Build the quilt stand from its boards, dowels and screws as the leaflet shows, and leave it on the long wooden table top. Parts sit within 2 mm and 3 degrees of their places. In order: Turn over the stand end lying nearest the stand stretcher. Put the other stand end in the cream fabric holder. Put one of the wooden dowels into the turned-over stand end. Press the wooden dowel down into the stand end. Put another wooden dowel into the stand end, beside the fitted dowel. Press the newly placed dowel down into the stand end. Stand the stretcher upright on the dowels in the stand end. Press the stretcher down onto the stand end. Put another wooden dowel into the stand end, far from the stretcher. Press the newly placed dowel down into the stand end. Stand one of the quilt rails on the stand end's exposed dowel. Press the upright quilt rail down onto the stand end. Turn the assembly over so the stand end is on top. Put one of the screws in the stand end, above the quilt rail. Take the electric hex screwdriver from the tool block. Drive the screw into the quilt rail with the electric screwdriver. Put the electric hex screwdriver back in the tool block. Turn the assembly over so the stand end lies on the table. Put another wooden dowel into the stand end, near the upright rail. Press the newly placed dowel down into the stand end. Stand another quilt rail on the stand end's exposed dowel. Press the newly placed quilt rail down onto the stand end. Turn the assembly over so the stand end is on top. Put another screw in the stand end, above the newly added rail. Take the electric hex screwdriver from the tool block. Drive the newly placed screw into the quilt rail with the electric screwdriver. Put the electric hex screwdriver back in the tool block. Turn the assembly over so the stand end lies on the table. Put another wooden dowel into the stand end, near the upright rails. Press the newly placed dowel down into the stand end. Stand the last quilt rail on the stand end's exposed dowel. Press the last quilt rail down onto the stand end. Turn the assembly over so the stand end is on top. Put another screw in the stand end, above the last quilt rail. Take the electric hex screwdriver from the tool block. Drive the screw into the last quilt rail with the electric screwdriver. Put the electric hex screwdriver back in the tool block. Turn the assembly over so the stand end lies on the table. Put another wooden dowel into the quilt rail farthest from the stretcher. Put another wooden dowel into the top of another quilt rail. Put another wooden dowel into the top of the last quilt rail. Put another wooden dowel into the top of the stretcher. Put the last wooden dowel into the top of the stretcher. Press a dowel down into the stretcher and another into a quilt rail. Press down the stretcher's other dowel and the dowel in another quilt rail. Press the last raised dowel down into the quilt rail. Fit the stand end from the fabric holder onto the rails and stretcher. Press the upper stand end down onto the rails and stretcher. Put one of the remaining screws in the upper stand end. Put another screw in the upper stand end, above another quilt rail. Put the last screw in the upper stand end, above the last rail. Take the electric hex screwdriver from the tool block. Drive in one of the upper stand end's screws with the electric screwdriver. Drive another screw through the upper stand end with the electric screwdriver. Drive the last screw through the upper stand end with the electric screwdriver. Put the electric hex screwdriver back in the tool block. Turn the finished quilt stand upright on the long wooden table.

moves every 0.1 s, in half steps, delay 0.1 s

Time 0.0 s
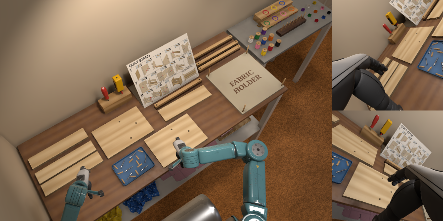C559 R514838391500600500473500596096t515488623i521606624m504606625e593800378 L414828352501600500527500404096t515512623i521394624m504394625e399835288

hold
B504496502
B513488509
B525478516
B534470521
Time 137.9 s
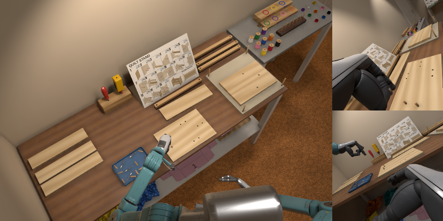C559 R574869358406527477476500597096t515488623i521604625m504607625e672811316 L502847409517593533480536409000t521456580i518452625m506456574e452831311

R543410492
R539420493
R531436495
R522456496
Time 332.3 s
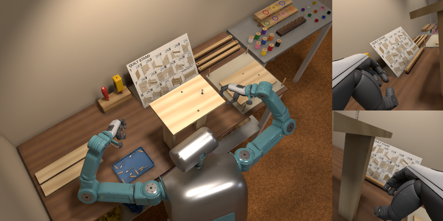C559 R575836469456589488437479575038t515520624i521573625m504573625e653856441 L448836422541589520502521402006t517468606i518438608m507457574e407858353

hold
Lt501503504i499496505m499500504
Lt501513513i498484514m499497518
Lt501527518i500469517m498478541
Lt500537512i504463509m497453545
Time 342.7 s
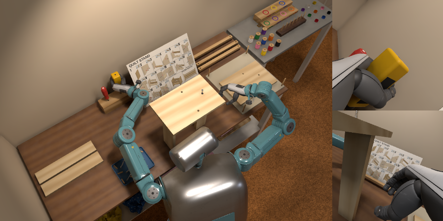C559 R575836469456589487437480575038t515520624i521573625m504573625e653856441 L424843516465497594594498535000t516462620i520448622m505459618e446837413

L502464500
L500464500
L500464498
L500464498t502478491m500506497
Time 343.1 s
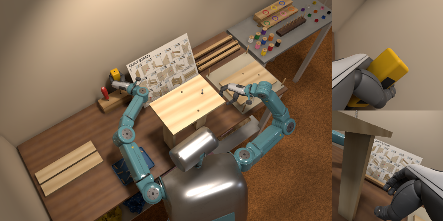C559 R575836469456589487437479575038t515520624i521573625m504573625e653856441 L425836516465497594594498535000t516462620i519448622m505459618e447834413

L500476500
hold
hold
Lt501478491m500506495
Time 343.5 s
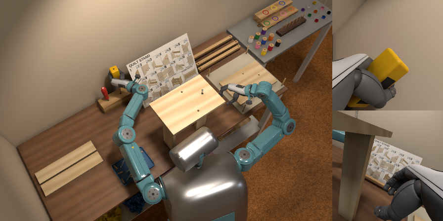C559 R575836469456589487437480575038t515520624i521573625m504573625e653856441 L425832516465498594594498535000t516462620i519448622m505459618e447832412

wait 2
L510490481
L517482461
L527472438
L530470426498498500500
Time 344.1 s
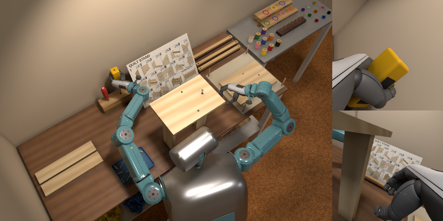C559 R575836469456589487437479575038t515520624i521573625m504573625e653856441 L427830511465498594594498535000t516462620i519448622m505460618e443828408

L516470425490496501500
L494478433478494502500
L458492448463490505500
L431506460451486508500e479478462
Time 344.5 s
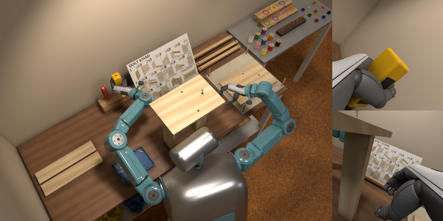C559 R575836469456589487437479575038t515520624i521573625m504573625e653856441 L427826495461510592592505539000t516462620i519448622m505460618e437821398

L417514465445486507500e481482464
L417516463444490503500t500478491i500519492m500507495e479486464
L419516459444494501500e477490464
L424518455442496499500e473502468
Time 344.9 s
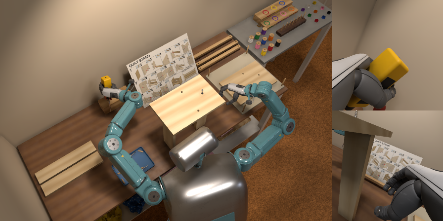C559 R575836469456589487437479575038t515520624i521573625m504573625e653856442 L411830489454538580589522540000t516462620i520448622m505460618e433819391

L428522452442498499500e469510467
L434524450444502495500e469510463
L460524454449512488500e469514465
L489524463456520480500
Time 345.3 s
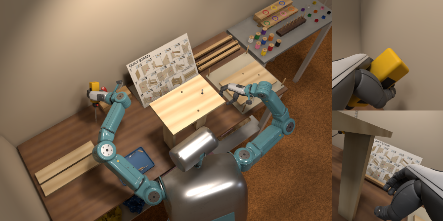C559 R575836469456589487437479575038t515520624i521573625m504573625e653856442 L397836478456567559590534528000t516462620i521447622m505460618e426821384

L528524472466528475500
L558516479474536470500
L576506478481542468500
L582498475483546468500e479514468
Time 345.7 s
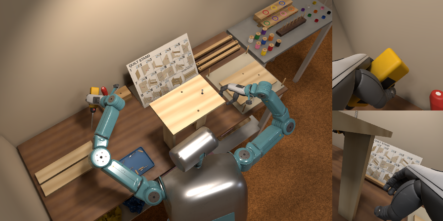C559 R575836469456589487437480575038t515520624i521573625m504573625e653856442 L405841472483586549598520500000t516462620i521447622m505460618e422822377

L583488469486550473500e477518466
L582480461488552475500e479516464
L582470453492554479500e479520466
L581464447495556484500
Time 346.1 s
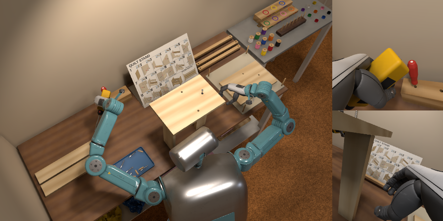C559 R575836469456589487437479575038t515520624i521573625m504573625e653856442 L423839464515590541593501464000t516462620i521447622m505460618e417826370

L576460438499558488500
L572454432501558492500t500479492
L567452425504558496500e483524464
L563454419508556499500e485522465
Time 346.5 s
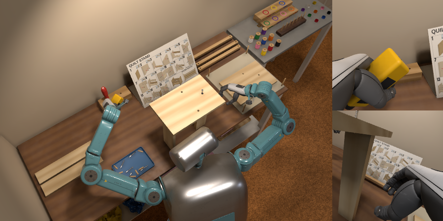C559 R575836469456589487437479575038t515520624i521573625m504573625e653856442 L441829449538588529567496426000t516462620i521447622m505460618e414829362

L557456415510556503500
L554456408514556505500
L550460404515554509500e489524465
L544466403517550511500
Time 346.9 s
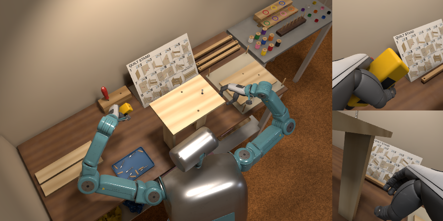C559 R575836469456589487437479575038t515520624i521573625m504573625e653856442 L452821432544587522537505407000t516462620i521447622m505460618e411834353

L537474415515544513500
L530478426513536511500
L521486448509526509500
L513492467505518506500
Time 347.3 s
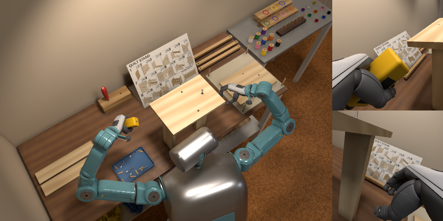C559 R575836469456589487437479575038t515520624i521573625m504573625e653856442 L459817415542588520508518402000t516462620i521447622m505460618e410837348

L505494484
L503496494500502500500
L500498500500500500500
hold
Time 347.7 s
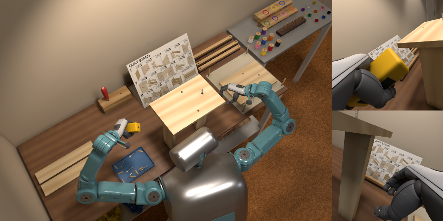C559 R575836469456589487437479575038t515520624i521573625m504573625e653856442 L460816412542589519502520402000t516462620i521447622m505460618e410837347

Lt499479492m501508494
R500494498 L500492498
R502480496e489492509 L502478496502500502500e500490518
R503462494e481482514 L503460494m501507495e501482534
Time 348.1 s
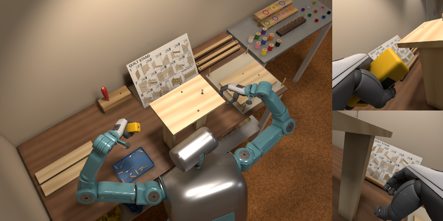C559 R575835469456589487437480575038t515520624i521573625m504573625e652856443 L460815412542589519502520402000t516462620i521447622m505460617e410836349

R503448494502500500500e477472514 L503448494e504472543
R500448498e481464508 L502448496e507466537
R500458500e488464501 L500456500e508466525
R500464502e490466497 L500460502e508468519
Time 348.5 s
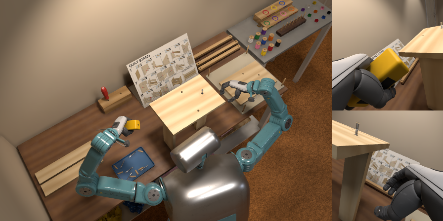C559 R576825468456589488437479575038t515520624i521573625m504573625e648848445 L460805410542589520502521402000t516462620i521447622m505460617e411830356

R500460502e490464495 L500458502e510466519
R500460502e493462493 L500458502e511466517
R498472504498500500500e499466488 L497470506e507474511
R497490506e501484492 L497488508e505492512
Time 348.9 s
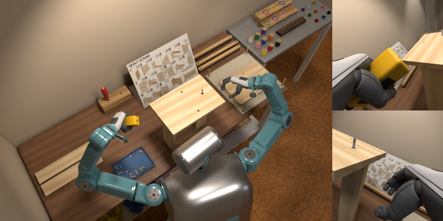C559 R576816468456589488437479575038t515520624i521573625m504573625e647841443 L460797411542589520502521402000t516462620i521447622m505460617e413823359

L500498504498500500500e503500512
hold
R500498500 L500496500
hold
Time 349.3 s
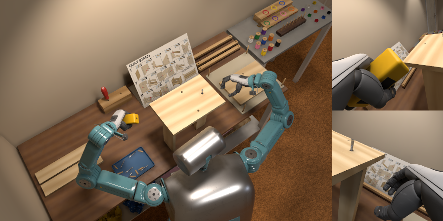C559 R575816469456589487437480575038t515520624i521573625m504573625e647841443 L460796412542589519502520402000t516462620i521447622m505460617e414824360

hold
Rt503502500i500503501m500501500
Rt526514499i501516500m500511502
Rt547535487i503541493m500535503
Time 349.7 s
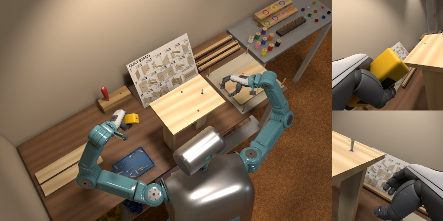C559 R575816469456589487437480575039t523523625i521578626m504576626e647841443 L460796412542589519502520402000t516462620i521447622m505460617e414824360

Rt548554470i504557479m500564489
Rt523563457i504550474m500563477
Rt493554461m501542476
Rt485532475i501511490m501518485
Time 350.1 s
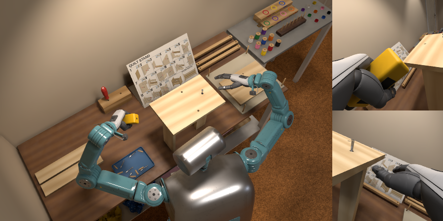C559 R575816469456589487437480575037t569590583i526639602m504647609e647841443 L460796412542589519502520402000t516462620i521447622m505460617e414824360

Rt492510493i499499501m500501499
Rt498495505i494479517m499480514 Lt500480492m501506495
Rt495480513i491447528m499434520 Lt501481492m500505495
Rt484467512i493422522m501404488 Lt500481492i499520490
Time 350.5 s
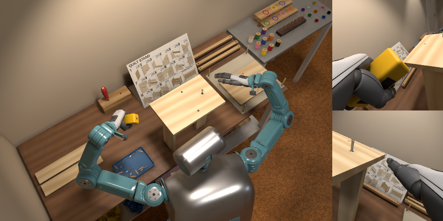C559 R575816469456589487437480575011t558595582i520619617m503624622e647841443 L460796412542589519502520402000t516462620i521447622m505460617e414824360

Rt471457503i497431508m502421459
Rt470461496i499460498m502460452 Lt499482493i499520490m500506496
Rt479474495i500486497 Lm500506495
Rt490488496i500497499
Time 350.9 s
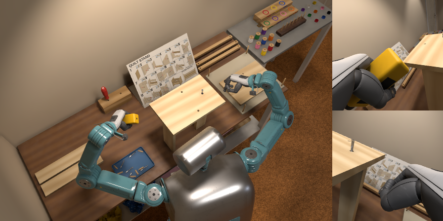C559 R575816469456589487437480575000t526549585i517553626m506544578e647841443 L460796412542589519502520402000t516462620i520449621m505460617e414824360

Rt496495496
R494494497t498497497i500496499m500500498 L508494503500500498500
R484482497502500498500i500496499 L523488512501500494500m500507495
R470468493506502495500i501496499 L540478522501498486500t499481493
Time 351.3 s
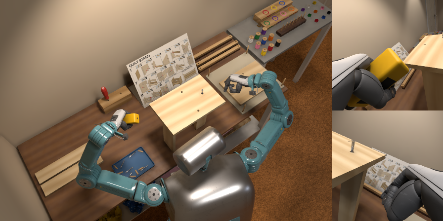C559 R574815468457589488437480575000t522544580i517550625m506544574e645839444 L462795413544588520503520402000t516462620i520449621m505460617e414823361

R457454490509502493500 L557468533502496478500t499482493m500506495
R445444485511502493500i500499500 L571460540502494472500t499481493m500507495
R439440483513502493500e446430523 L580456545503492470500
R437438483513502491500e453422512 L586454546505492468500
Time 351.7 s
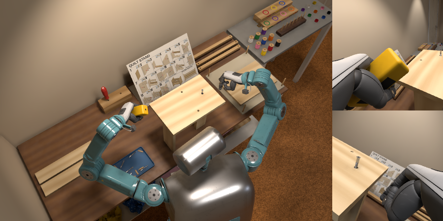C559 R563804466462592495437478574000t521544580i517548625m506544574e634828451 L477787421558578523511520403000t516463620i520449621m505460617e418819371

R437440483513500491500e455420504 L588454546505492466500t498480493
R447458485511500493500e462442503 L586456546505492466500
R467492491 L586456548503492466500
R486518497504502500500 L588454548503492466500i499517492m501508494
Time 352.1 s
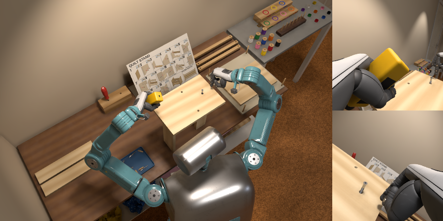C559 R553796463467594501435476573000t521544580i517547624m506544574e626816452 L495778431574561528521519404000t516463620i520449621m505460617e426813381

R498526500 L590454548505492466500
R500520500 L588456548505492468500
L586456546505492466500i499517493m500507495
L588456548505492466500
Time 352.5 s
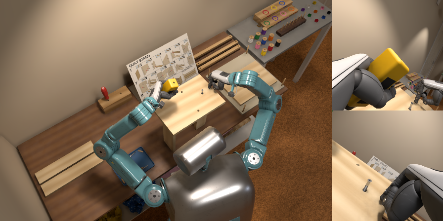C559 R552800464466594503436475573000t521544580i517547624m506544574e628819452 L517766443586539534531514406000t516463620i520448622m505460617e436808391

L588456548505494466500
L588456546503492468500i499520491
L588456546503492466500
L588456546505492466500
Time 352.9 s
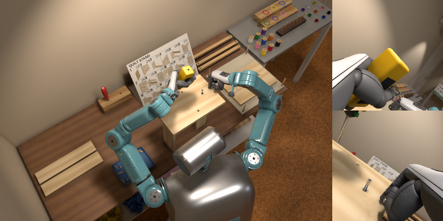C559 R552800464466594503436475573000t521544580i517547624m506544574e628819452 L534758452590520538538508408000t516463620i521448622m505460617e450803400

L588456548505492466500i498518492
L581464543503492470500
L562482531502494478500e555484511
R500500498 L538500519501496486500e528490502
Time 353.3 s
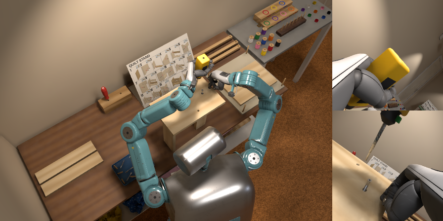C559 R553800464466594503436475573000t521544580i517547624m506544574e627819452 L551750461590500543543501410000t516463620i522448622m505460617e466800405

L515512509501498492500e506498501
L504514502
hold
hold
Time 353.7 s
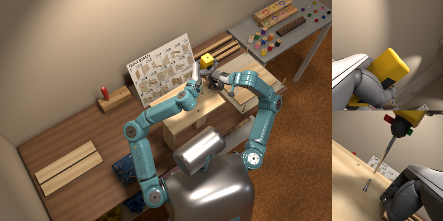C559 R552800463466594503436475573000t521544580i517547624m506544574e627819452 L553752462590496543543500410000t516463620i522448622m505460617e466800405

hold
R500506500
R498510500
R498512500
R500512500
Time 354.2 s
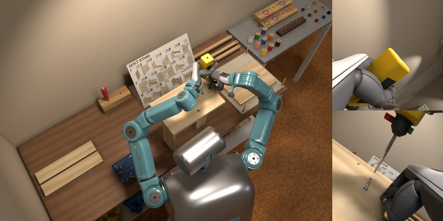C559 R552801463466594503436475573000t521544580i517547624m506544574e628820452 L553752462590496543544500410000t516463620i522448622m505460617e466800405

R500516500
R500522502
R500526502
R498528502
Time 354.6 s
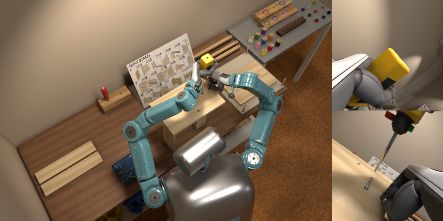C559 R552801463465593504437473573000t521544580i517548625m506544574e629821452 L553752461590496543544500410000t516463620i522448622m505460617e466800405

R498528504
L500500504
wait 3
L502502504
L502502504498500500500
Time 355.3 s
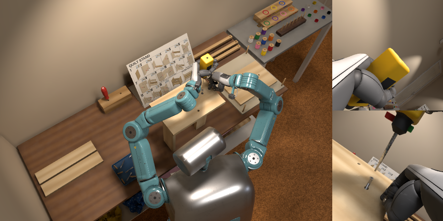C559 R552801463464593504437472572000t521544580i517548625m506544574e629821452 L552752461590496544544500410000t516463620i522448622m505460617e466801405

L502504504
L502506504496500500500
L502506504
L502506504498500500500
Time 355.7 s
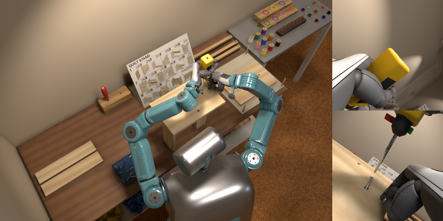C559 R552801463464593504437472572000t521544580i517548625m506544574e629821452 L553753462590496544544498410000t516463620i522448622m505460617e466801405

L500506504
L500506504498498500500
L500504504
hold
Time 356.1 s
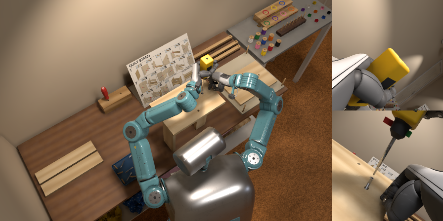C559 R552801463464593504437472572000t521544580i517548625m506544574e629821452 L553755462590496544544497410000t516463620i522448622m505460617e466801405

hold
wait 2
L502502504
L501502506
hold
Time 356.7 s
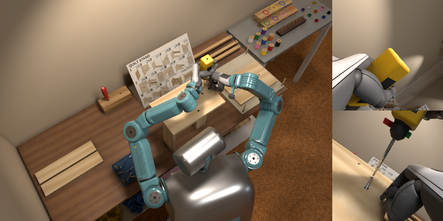C559 R552801463464593504437472572000t521544580i517548625m506544574e629821452 L553755462590496544544497410000t516463620i522448622m505460617e466802406

hold
hold
R498532504i500499499
R498534504
hold
